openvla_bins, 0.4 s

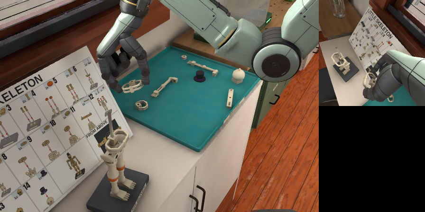R -69 -57 779, 34 85 41, -94 26 24, 32, tips 19 21 149, 20 90 150, 8 54 76, -14 52 68. Camera 694, 0 -78 -63

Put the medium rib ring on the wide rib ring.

122 127 107 130 74 106 38 128 128 128 128 128 128 128 128 128 128 128 128
